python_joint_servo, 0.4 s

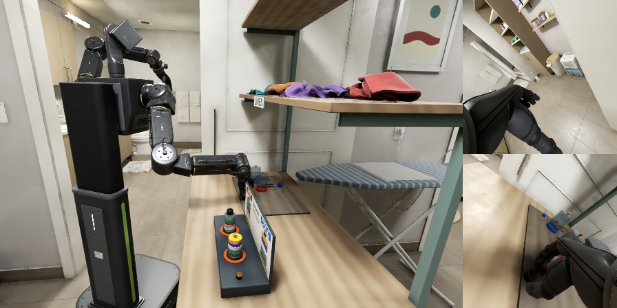R joints -44 19 62 95 77 -65 -59, 137 -572 38, 0 0 -100, 100 -4 0, 36, tips 13 16 104, 20 65 105, 5 65 105, -8 34 55, -18 33 50. L joints 146 23 -116 107 103 -68 77, 473 32 493, 0 0 -100, -100 0 0, 81, tips 13 10 103, 18 -89 104, 3 -90 105, -11 -90 102, -24 -88 86. Torso joints 802. Base. Camera -781 -802 493, 92 29 -27, 31 -95 2
right.servo_j([-0.764, 0.328, 1.090, 1.665, 1.352, -1.142, -1.034])
right.gripper.move(0.036)
right.move_thumb(0.013, 0.016, 0.104)
right.move_index(0.020, 0.065, 0.105)
right.move_middle(0.005, 0.065, 0.105)
right.move_ring(-0.008, 0.034, 0.055)
right.move_little(-0.018, 0.033, 0.050)
left.servo_j([2.553, 0.398, -2.026, 1.861, 1.795, -1.189, 1.349])
left.gripper.move(0.081)
left.move_thumb(0.013, 0.010, 0.103)
left.move_index(0.018, -0.089, 0.104)
left.move_middle(0.003, -0.090, 0.105)
left.move_ring(-0.011, -0.090, 0.102)
left.move_little(-0.024, -0.088, 0.086)
torso.move(0.802)
base.move(0.000, 0.000, 0.000)

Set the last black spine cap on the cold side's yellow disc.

right.servo_j([-0.741, 0.326, 1.066, 1.618, 1.346, -1.119, -1.073])
right.gripper.move(0.029)
right.move_thumb(0.013, 0.017, 0.105)
right.move_index(0.020, 0.062, 0.105)
right.move_middle(0.005, 0.062, 0.105)
right.move_little(-0.017, 0.033, 0.050)
